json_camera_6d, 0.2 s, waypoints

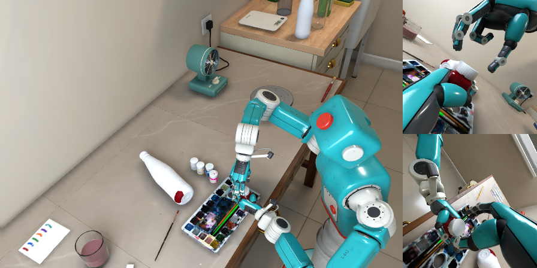R 128 156 1017, 17 70 70, -43 69 -58, 40, tips 11 5 82, 16 56 83, 4 55 83, -7 27 43, -14 26 39. L 137 167 1074, -2 -74 67, 100 -1 1, 0, tips 16 -39 72, 13 -58 82, 3 -26 62, -9 -63 80, -18 -63 71. Camera 966, -7 -72 -69
{"right": {"position": [0.128, 0.156, 1.017], "rotation": [0.886, 0.205, -0.417, -0.433, 0.688, -0.582], "gripper": 0.040, "thumb": [0.011, 0.005, 0.082], "index": [0.016, 0.056, 0.083], "middle": [0.004, 0.055, 0.083], "ring": [-0.007, 0.027, 0.043], "little": [-0.014, 0.026, 0.039]}, "left": {"position": [0.137, 0.167, 1.074], "rotation": [-0.001, -0.668, -0.744, 1.000, -0.015, 0.012], "gripper": 0.000, "thumb": [0.016, -0.039, 0.072], "index": [0.013, -0.058, 0.082], "middle": [0.003, -0.026, 0.062], "ring": [-0.009, -0.063, 0.080], "little": [-0.018, -0.063, 0.071]}}

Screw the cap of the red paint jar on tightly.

{"right": {"position": [0.127, 0.154, 1.018], "rotation": [0.946, 0.075, -0.314, -0.275, 0.695, -0.664], "gripper": 0.041, "thumb": [0.009, 0.005, 0.082], "index": [0.016, 0.056, 0.083], "middle": [0.004, 0.056, 0.083], "ring": [-0.007, 0.027, 0.043], "little": [-0.014, 0.026, 0.039]}, "left": {"position": [0.137, 0.166, 1.074], "rotation": [-0.001, -0.669, -0.743, 1.000, -0.015, 0.012], "gripper": 0.000, "thumb": [0.019, -0.064, 0.046], "index": [0.014, -0.053, 0.083], "middle": [0.001, -0.019, 0.054], "ring": [-0.009, -0.062, 0.081], "little": [-0.018, -0.064, 0.070]}}
